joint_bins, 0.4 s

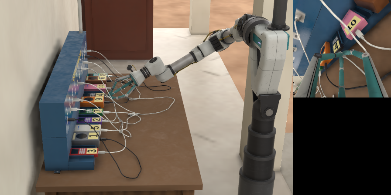R joints 13 66 -41 83 -24 5 -93, 674 -450 47, 85 25 -47, -45 -14 -88, 4, tips 0 -4 196, 10 3 198, -10 3 199. Torso joints 382. Base. Camera 664 1859 1052, -7 -91 -40, -100 8 0

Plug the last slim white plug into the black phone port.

136 136 112 135 129 116 139 8 128 130 127 126 128 127 131 127 126 128 128 128 128
